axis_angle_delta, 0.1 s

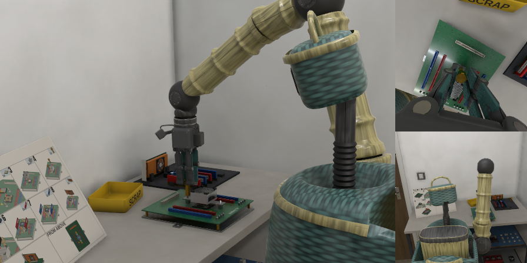R 630 -299 105, 0 0 -100, 24 -97 0, 22. Base. Camera -400 1155 642, 55 -81 -22, -83 -56 -3

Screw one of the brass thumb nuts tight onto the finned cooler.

position: 0.0 0.0 0.1; gripper: 2.0
base: 0.0 0.0 0.0
